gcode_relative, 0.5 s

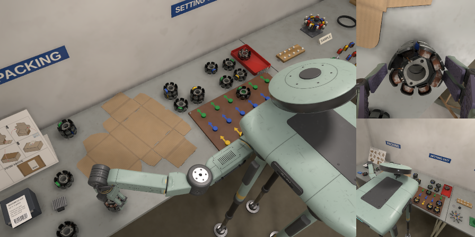R 378 658 53, 0 0 -100, -85 -53 0, 93. Base. Camera -113 639 1225, 48 -32 -82, -55 -83 0

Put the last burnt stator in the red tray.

G91 G1 X0.0 Y0.0 Z0.0 A0.1 B-0.2 C0.0 S72.5
